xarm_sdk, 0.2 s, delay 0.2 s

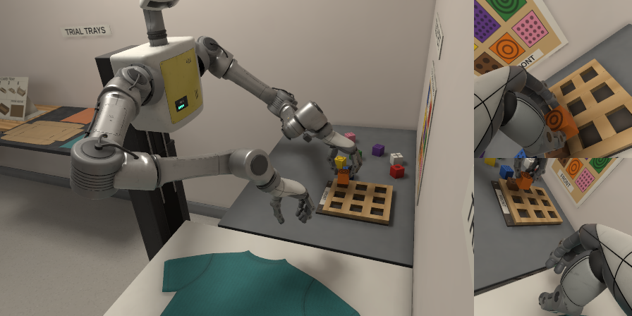R 584 -267 912, -2 0 -100, 76 64 -1, 38, tips 14 24 134, 25 78 136, 7 78 136, -11 79 131. L 675 53 884, 3 1 -100, -100 -7 -4, 31, tips 15 -28 134, 25 -75 135, 7 -76 135, -11 -71 131. Base. Camera 831 -1017 1528, -41 78 -47, 91 41 -11
right.set_servo_cartesian([584.0, -266.9, 911.9, -179.2, -1.0, 130.1])
right.set_gripper_position(314)
right.move_thumb(14.1, 23.5, 134.1)
right.move_index(25.4, 77.8, 135.8)
right.move_middle(6.9, 78.3, 135.9)
right.move_ring(-11.3, 78.7, 131.2)
left.set_servo_cartesian([674.9, 52.7, 883.7, -178.0, 0.6, -85.9])
left.set_gripper_position(252)
left.move_thumb(14.9, -28.3, 133.7)
left.move_index(25.2, -74.9, 135.2)
left.move_middle(7.0, -75.6, 135.1)
left.move_ring(-11.4, -70.7, 131.0)
base.move(0.0, 0.0, 0.0)

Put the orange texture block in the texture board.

right.set_servo_cartesian([584.1, -266.9, 912.1, -179.2, -1.0, 130.1])
right.move_thumb(14.2, 23.8, 134.1)
right.move_index(24.6, 77.7, 135.5)
right.move_middle(7.1, 78.9, 135.9)
right.move_ring(-11.2, 79.1, 131.2)
left.set_servo_cartesian([667.6, 33.1, 855.2, -178.1, 0.1, -90.6])
left.set_gripper_position(131)
left.move_thumb(14.9, -48.3, 127.7)
left.move_index(23.8, -61.9, 132.0)
left.move_middle(6.7, -68.4, 133.0)
left.move_ring(-11.5, -70.8, 131.1)
base.move(0.1, 0.0, 0.0)
